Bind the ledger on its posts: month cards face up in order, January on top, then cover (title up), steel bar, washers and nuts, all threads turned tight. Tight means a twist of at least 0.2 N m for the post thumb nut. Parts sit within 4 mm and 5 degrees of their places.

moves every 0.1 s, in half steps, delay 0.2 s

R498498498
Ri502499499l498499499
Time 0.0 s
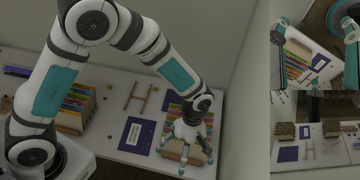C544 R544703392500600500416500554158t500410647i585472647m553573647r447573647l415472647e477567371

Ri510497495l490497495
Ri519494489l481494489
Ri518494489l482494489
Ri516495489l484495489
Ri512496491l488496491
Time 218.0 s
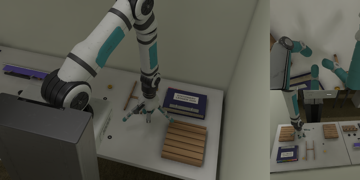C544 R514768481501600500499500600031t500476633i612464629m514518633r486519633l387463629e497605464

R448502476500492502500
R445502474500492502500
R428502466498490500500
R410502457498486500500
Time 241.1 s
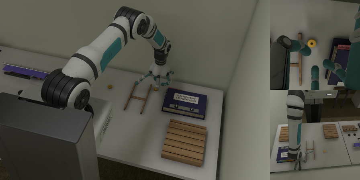C544 R534770546500600500533500406036t500474633i612464630m515521632r485521632l387463629e495640481

R500524500
R500510498
hold
hold
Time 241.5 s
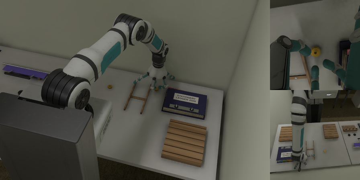C544 R533777547500600500522500402036t500474633i612464630m515521632r485521632l387463629e495646482

hold
R500506498
R502516498
R500526498
R500528498
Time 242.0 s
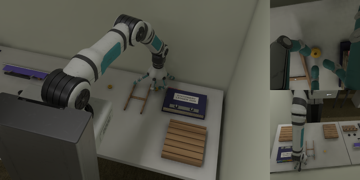C544 R533779547500600500522500403036t500474633i612464630m515521632r485521632l387463629e495648482

R500520498
R499514496t500502500i501499499m499499500r500499500
Rt500505500m498496500r502496500
Rt500505500
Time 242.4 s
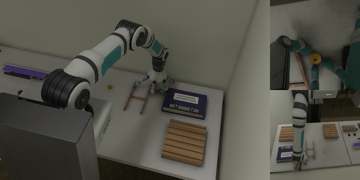C544 R534783547499600500522501403036t500474633i611464631m515521632r485521632l385463626e495652482

Rt500505500i501500499m498496500r503496500
Rt500504500m497496500r503496500
Rt500504500r503496500
Rt500504500m497496500r501498500
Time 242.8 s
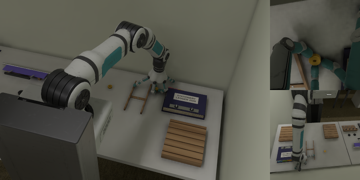C544 R534783547498600500522501403026t500480633i612463630m513517632r487517632l384462626e496653482

Rt500501499m499500499r501499499
Rt500503497i499500501m498498498r502498498l506502505
Ri496501504
Rt500504498i494502505m498497498r503497498l506502506
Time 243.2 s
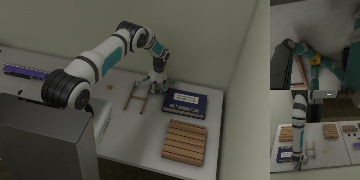C544 R534783547498600500522501403023t500481633i611464631m511516633r488516633l384463626e496653482

Ri494502505l507502507
Ri494502504
R495500497i494502505l506501505
R495490497
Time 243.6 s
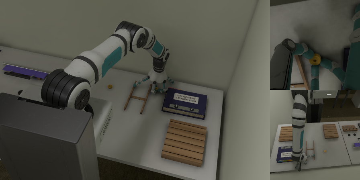C544 R534783547498600501522501403022t500482633i607465635m512515633r489516633l385463627e496653482

R497474496i494502505l506501505
R499458496499498496500i498501502l506502505
R504446489500484498500l506502505
R511446480500468498500r502496498l506502505
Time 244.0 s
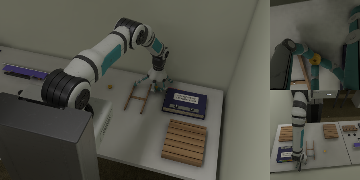C544 R533778547499600500523500403022t500482633i601467639m512515633r489516633l391464632e495647482

R518464471500450498500l506502505
R519482465500438500500l506502504
R520490460500432500500l506502504
R522490460500432500500l506502504
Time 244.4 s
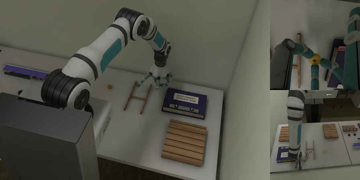C544 R537771541500600500555500417022t500482633i601467640m511515633r489516633l397467637e497637479

R520492460498432500500
R521490462500432500500l505502503
R521490462500430500500
R520490460500430500500
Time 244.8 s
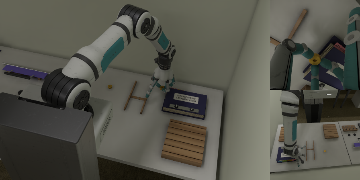C544 R541769533500600500590500456022t500482633i600467640m511515633r489516633l403468641e500632476

R520490460500432500500
R521490462500432500500
R521490462500430500500
R520492460498430500500
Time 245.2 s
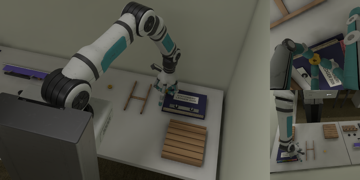C544 R546767525500600500600500507022t500482633i600467640m511515633r489516633l406469642e503628472

R520492460500432500500
R521490462500432500500
R521490462500432500500
R520490460500430500500
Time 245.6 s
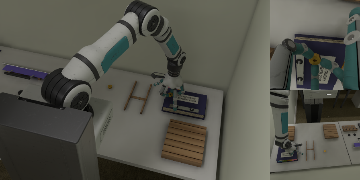C544 R551766517500600500583500556022t500482633i600467640m511515633r489516633l406469642e506625468

R521490462500430500500
R519492463500434500500
R516504469500446500500
R511516478500460498500
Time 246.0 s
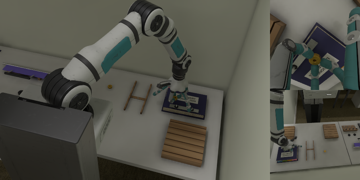C544 R555764509499600500544500590022t500482633i600467640m511515633r489516633l406469642e509622464

R504520487500478498500
R501516494
R500506498
R498500498500500500500
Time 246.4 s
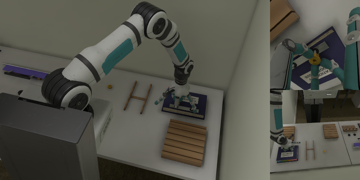C544 R557768506500600500526500597022t500482633i600467640m511515633r489516633l406469642e511625463

hold
hold
R500506502
R500514502
R500514500
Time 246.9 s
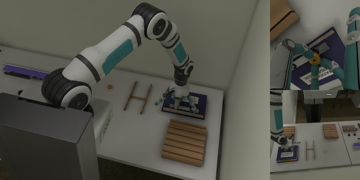C544 R557769506500600500525500597022t500482633i600467640m511515633r489516633l406469642e511626463

R500508500
hold
hold
hold
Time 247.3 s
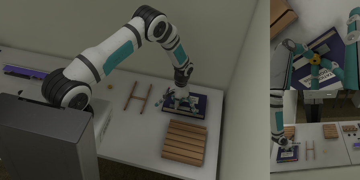C544 R557771506500600500526500597022t500482633i600467640m511515632r489515633l406469642e512628464

R500504498
hold
hold
R500498500
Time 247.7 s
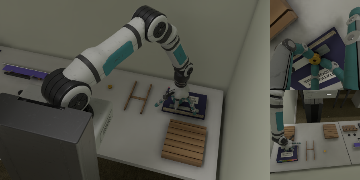C544 R557772506500600500526500597022t500482633i600467640m512515632r489515633l406469642e512628464

R500500500
R500502500
hold
R500500500
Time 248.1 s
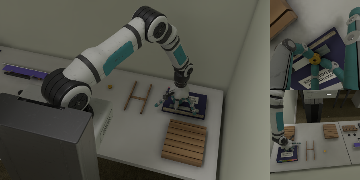C544 R557772506500600500526500597021t500481633i600467640m512515632r489515633l406469642e512629464

R500502500
hold
hold
hold
R500502498
R498504498
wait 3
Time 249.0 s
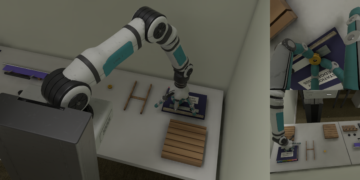C544 R557773506500600500526500597021t500482633i600467640m511515632r489515632l406469642e512629464

R497504496
Rt500504497m499498500r501498499l501500501
R498502498
hold
R500500498
R498498498
hold
R498502498
hold
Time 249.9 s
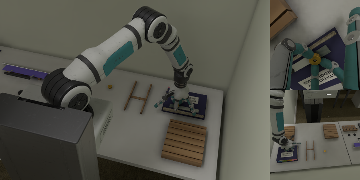C544 R557773506500600500526500597021t500482632i600467640m512515633r489515632l406470643e512629464

R498504498
hold
R500500498
R497500496
hold
Rt500504498m498497498r501498499
R497502496
R497504496
hold
R498500498
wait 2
R497502496
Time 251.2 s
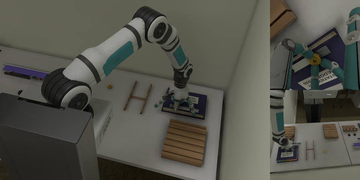C544 R557773506500600500526500597021t500482632i600467640m511515632r489515632l406470643e512629464

R497504496
hold
R496502499
R498500500
R500502498
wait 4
R498504498
hold
R498502498
hold
hold
Rt500503499m499496498r500498500
hold
hold
R500500500
R502498502
hold
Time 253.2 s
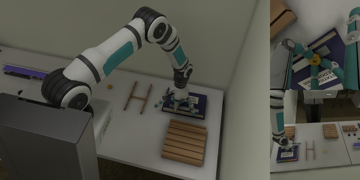C544 R557773506500600500526500597021t500482632i600467640m511514632r488515632l406470643e512629464

hold
R502496500
R502498498
R500500498
R500502498
R500502498
R500502498
R502502498
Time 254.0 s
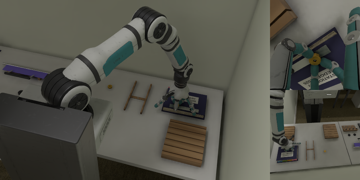C544 R557773506500600500526500597021t500481632i600467640m512514632r489515632l406470643e512629464

R504498497
R503498495
R499502496t500504498m497497497r501499500
hold
R500502498
R500504498
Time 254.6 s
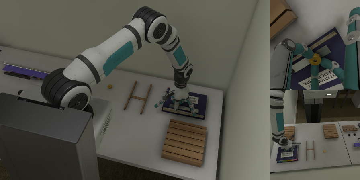C544 R557773506500600500526500597021t500482632i600467640m512515632r489515633l406470643e512629464

hold
R499502496
R501500496
R499500496
hold
R500502498
R500504498
hold
R499500494
R497500496r501498498
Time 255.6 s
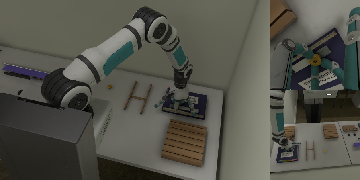C544 R557773506500600500526500597022t500482632i600467640m512515632r489515633l406470643e512629464

R498502498
hold
hold
R500504498
R497504496
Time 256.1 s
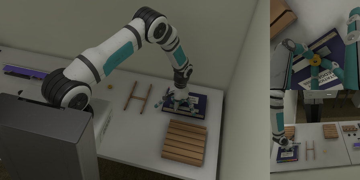C544 R557773506500600500526500597022t500482632i600467640m512515632r488515632l406470643e512629464

R495500497
R498500498
hold
R498502498
R498504498
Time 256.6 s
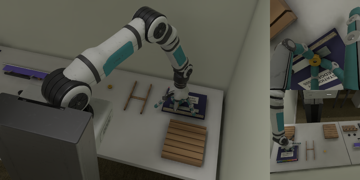C544 R557773506500600500526500597022t500482632i600467640m511515631r488515632l406470643e512629464

hold
R498502498
R496500501t500502500m497497499r503497499
hold
R496502499
hold
R497502496
hold
R496500501
R494498503
R494500501
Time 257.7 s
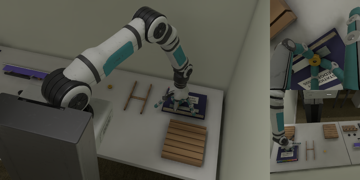C544 R557773506500600500526500597021t500482632i600467640m510515632r488515633l406470643e512629464

R496498503
R498498500m499497498r503498497
R500500500
R498502500
R498502498
R498502498
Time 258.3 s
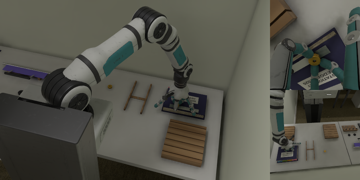C544 R557773506500600500526500597021t500481633i600467640m511514632r488515632l406470643e512629464

hold
R498502500
R501500504
R498500502
R498500498t500504498m499498499r502498499
hold
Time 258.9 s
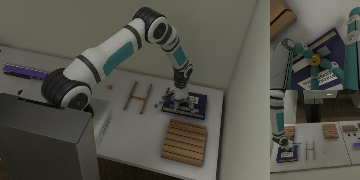C544 R557773506500600500526500597021t500481633i600467640m511514632r489515632l406470643e512629464

R498502498
R498504498
hold
R500500500
hold
hold
R500502498
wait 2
R500500498
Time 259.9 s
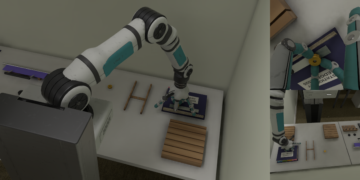C544 R557773506500600500526500597021t500481632i600467640m512515632r489515632l406470643e512629464

R502498498
R500498498
hold
R500502498
hold
R498502498
R500502500
R504500497
R506500497
R506498499
R504496497
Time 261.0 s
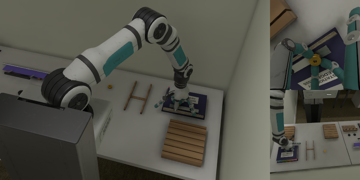C544 R557773506500600500526500597021t500481632i600467640m512515632r490515632l406470643e512630464

R499498496
R499500496
R499500496
R499502496
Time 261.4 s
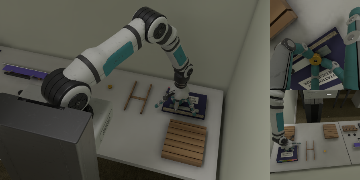C544 R557773506500600500526500597022t500482632i600467640m512515632r490515632l406470643e512629464

hold
R502502498
R503502495
R503500493
R499498496
R497500496
R497502496
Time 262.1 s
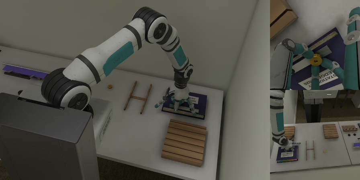C544 R557773506500600500526500597022t500482632i600467640m513515632r490515632l406470643e512629464

R499504496
R500504498r500497498
R499502496
R499500494
hold
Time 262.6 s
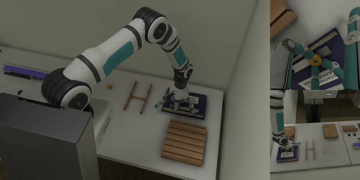C544 R557773506500600500526500597022t500482632i600467640m512515632r489515632l406470643e512629464

R497502496
hold
R497504496
hold
R497502494
R497500494
hold
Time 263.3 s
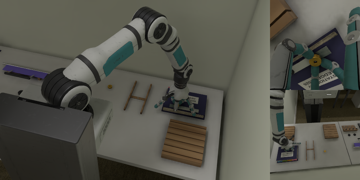C544 R557773506500600500526500597022t500482632i600467640m512515632r489516632l406470643e512629464

R497502496
R498504498
hold
R497504496
R495502495
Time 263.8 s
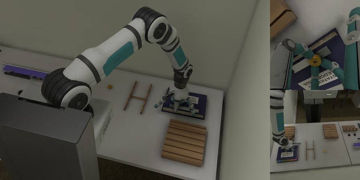C544 R557773506500600500526500597022t500482632i600467640m512515632r489516632l406470643e512629464

R497500496
R498502498
hold
R497504496
hold
R495502497
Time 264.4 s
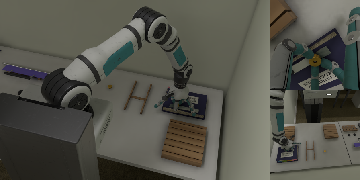C544 R557774506500600500525500597022t500482632i600467640m512515632r489516632l406470643e512629464

R493500497
R493500497
hold
hold
R495496497
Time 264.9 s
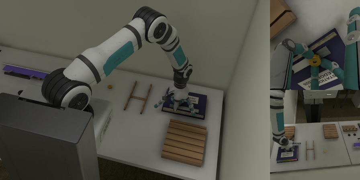C544 R557773506500600500526500597022t500482632i600467640m511515632r488516632l406470643e512629464

Rt500502499m498498499r501498499
R493498497t500501499i501500500m499499499r501499499
Rt500500499m500500499r500500499
R495498497t500499500m501500500
Rt500499500m501500500r500500499
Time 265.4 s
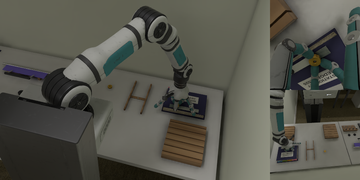C544 R557773506500600500526500597023t500482632i600468640m511516632r487516633l406470643e512628464

Rt500498500i499500501m502501500r500501500
Rt500497500i500500501m503503500r499502500
Rt500496500i499500501r498503499
hold
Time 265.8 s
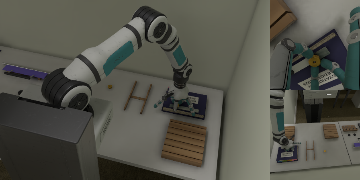C544 R556773506500600500526500597027t500480632i601467639m513517632r486518633l406470643e512628464

hold
R498496498t500499500i505498496r500500501l492497495
R498490498t500499500i509497493l487496492
R498478500t500497500m501502500r500501501l487496491
R488462504500496500500i505499496r500501500l489497492
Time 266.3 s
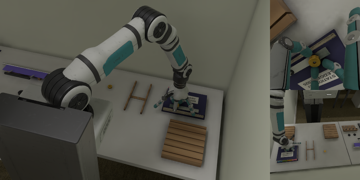C544 R556773506500600500526500597033t500477632i601467639m514519632r485520632l403468641e512628464

R474452512500494500500i504499496l495499496
R443468525500488500500i505498496l493498493
R417490539500480500500i505498495l496499497
R406502547500476500500l496499496
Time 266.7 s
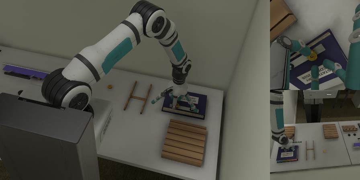C544 R552765508500600500522500597036t500474632i608465633m515521632r485521633l392465633e507620465

R404504547500476500500l496499496
R406504545502476500500l498499498
R406504545502476502500l499499499
R406504545500478502500
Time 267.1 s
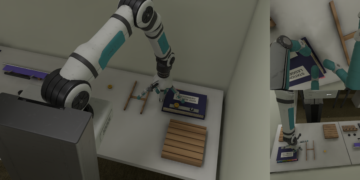C544 R532766518500600500504500600036t500474632i612463629m515521632r485521633l388464630e496618473

R406504545500478500500
R406504545500476500500
R406504545500476502500
R408502544500478502500
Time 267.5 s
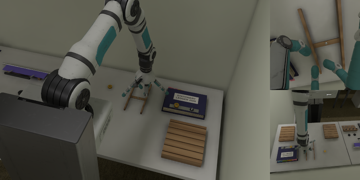C544 R511767528500600500487500599036t500474632i613463629m515521632r485521633l387463629e484618480

R408502544500478500500
R406502547502476500500
R406504545502476502500
R408504544500478502500
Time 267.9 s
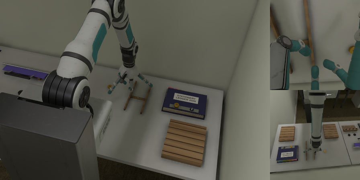C544 R490768539501600500469500595036t500474632i613463629m515521632r485521633l387463629e472620485

R413506542500478500500
R436524530500484500500
R464540516500490502500
R487536506
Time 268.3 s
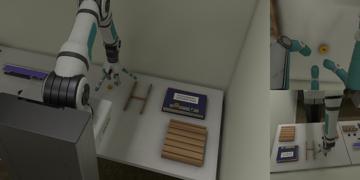C544 R470770549501600500454500589036t500474632i613463629m515521632r485521633l387463629e461626490

R498522500
R502510498
hold
hold
